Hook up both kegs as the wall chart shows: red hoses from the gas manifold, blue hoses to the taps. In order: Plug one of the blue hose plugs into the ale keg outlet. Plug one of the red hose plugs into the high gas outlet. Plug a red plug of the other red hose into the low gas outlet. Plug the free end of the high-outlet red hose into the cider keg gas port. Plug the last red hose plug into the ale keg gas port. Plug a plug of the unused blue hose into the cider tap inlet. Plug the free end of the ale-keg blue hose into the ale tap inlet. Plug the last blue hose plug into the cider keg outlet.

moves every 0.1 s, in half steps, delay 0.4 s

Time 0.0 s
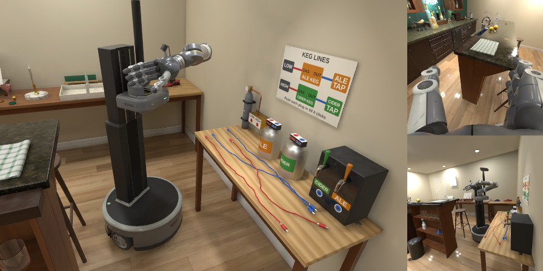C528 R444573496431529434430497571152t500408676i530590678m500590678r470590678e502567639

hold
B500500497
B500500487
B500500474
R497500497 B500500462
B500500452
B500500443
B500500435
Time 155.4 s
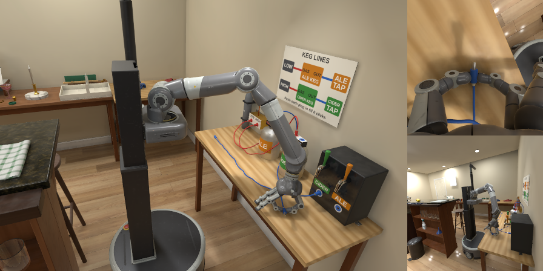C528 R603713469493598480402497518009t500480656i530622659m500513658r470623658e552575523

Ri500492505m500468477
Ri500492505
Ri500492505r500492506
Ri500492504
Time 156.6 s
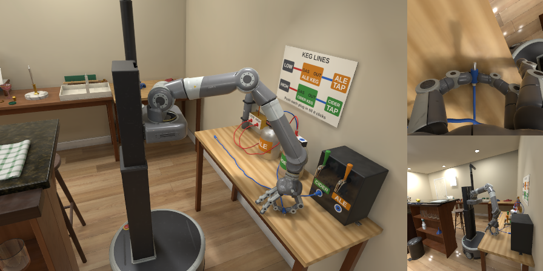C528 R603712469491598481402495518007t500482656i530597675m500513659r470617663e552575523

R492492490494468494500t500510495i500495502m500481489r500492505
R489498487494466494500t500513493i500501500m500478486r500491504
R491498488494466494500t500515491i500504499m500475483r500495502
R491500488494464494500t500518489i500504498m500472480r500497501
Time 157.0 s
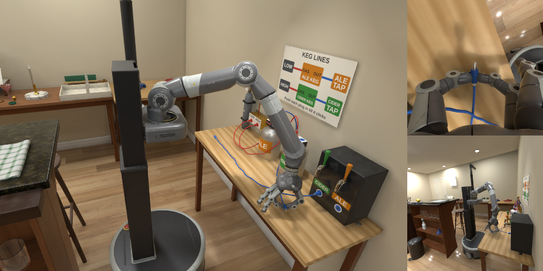C528 R602706468495597478400498509008t500482656i530594677m500513659r470607670e550567525

R489500487492464495500t500519488i500503499m500469477r500497501
R490500489494466494500t500520487m500468476
R491498488494466494500
R491500486494464494500
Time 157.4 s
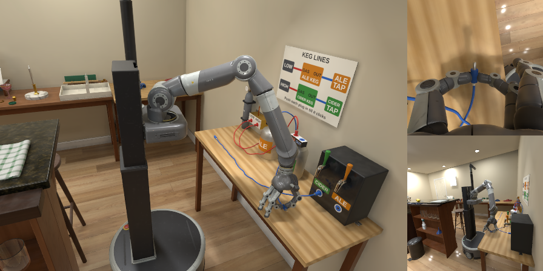C528 R601705466506596473401502483008t500481657i530591678m500513659r470597675e547561523

R491500488494464494500
R490500489494466494500
R490498489494466494500
R491498488494464494500
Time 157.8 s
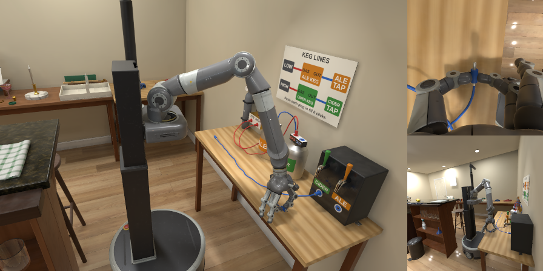C528 R599705463517594471408504460007t500482656i530594677m500513659r470595676e545557517

R491500488494464494500
R489500487494464494500e479494448
R491500486494464494500e478496446
R491500488496466495500e476498445
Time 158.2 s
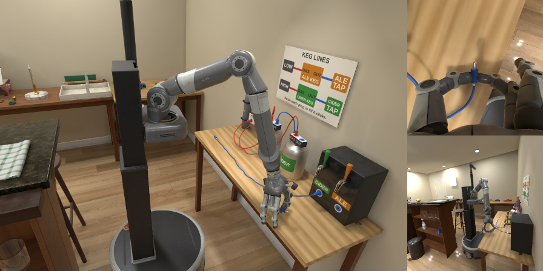C528 R597704460530591473425505434007t500482656i530594677m500513659r470594676e541553508

R491500486496466495500
R490502489494466494500
R490504491493468492500
R493510492494474489500
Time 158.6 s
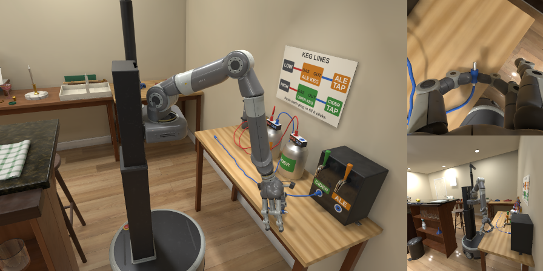C528 R596704458540589477444503417007t500482656i530594677m500513659r470594676e537552497

R495516493496482489500
R497522497496490484500
R499524498496496482500t500517490i500499500m500472480r500498501
R497524499495500481500t500516491m500473482
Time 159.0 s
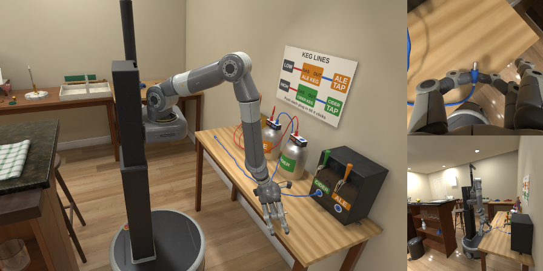C528 R594705456550585485470500405007t500482656i530594677m500513659r470594676e533553488

R497520499496500476500m500474482
R497516499495500474500m500473482r500501500
R497512499494500472500t500518489i500501500m500471479
R497510499494500470500t500520488m500468476
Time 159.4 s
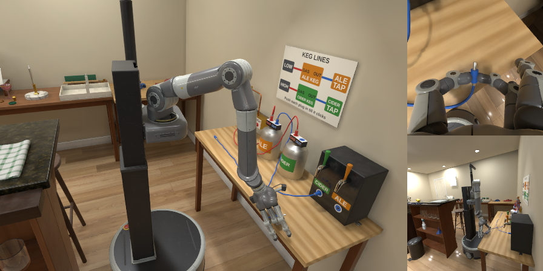C528 R594709455560579487479500402007t500482656i530594677m500513659r470594676e533559483

R498510501494500466500
R497510499493502464500
R499512498493502462500e479584448
R500512500493500462500e472594446
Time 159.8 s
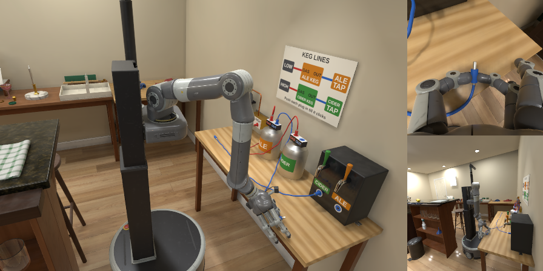C528 R594711455573566484479499402008t500482656i530593677m500513659r470594677e534568477

R500512500493500462500e463602445
R500514500492500460500
R500514500493500462500
R499512498493500464500
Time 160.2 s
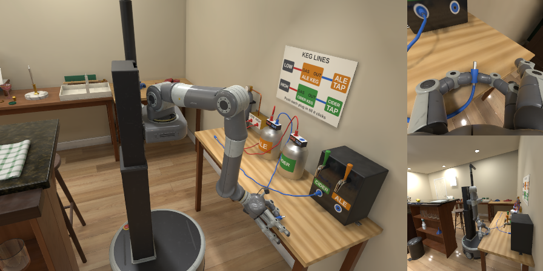C528 R594711455588544481479499402008t500482656i530594677m500513659r470594677e530581467

R499508498493500469500
R497508499496500478500t500522486i500501499m500465474
R499510498497500486500
hold
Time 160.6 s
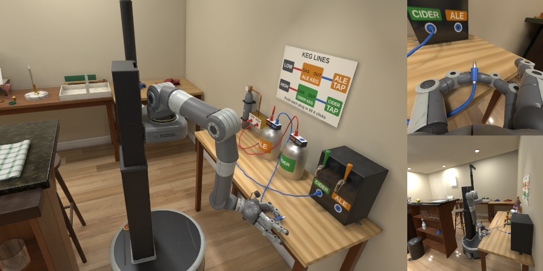C528 R594711455596518479479499402009t500481657i530594677m500513660r470594677e522601457

R499512498495500493500
hold
R500510500494500494500
hold
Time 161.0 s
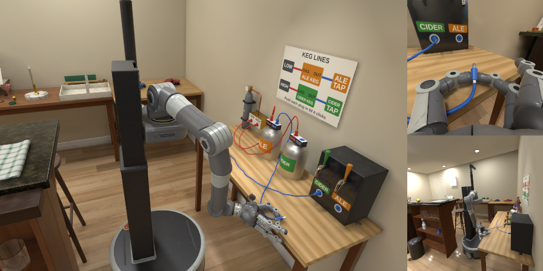C528 R594710455598504479479501402008t500481657i530594676m500513660r470594677e516611453

hold
R499512498
hold
hold
hold
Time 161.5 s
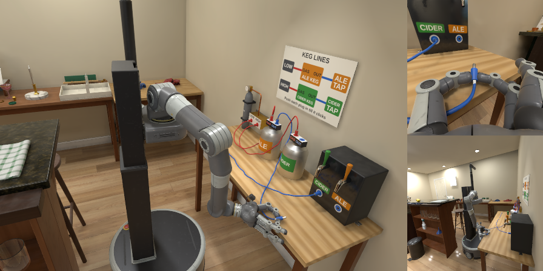C528 R594710455598503479479502402008t500481657i530595676m500513660r470594677e516611453

hold
hold
hold
hold
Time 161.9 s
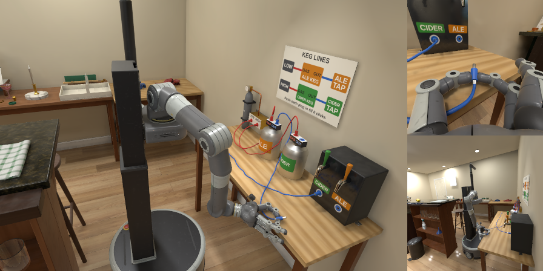C528 R594710455598503479479502402008t500481657i530595676m500513660r470594677e516611453

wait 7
R500508500
R502502499
R502488499
R504474499494498494500
R512464498493496498500
R523458498493492505500e524446515
R539460497493486511500
R552470496491482516500
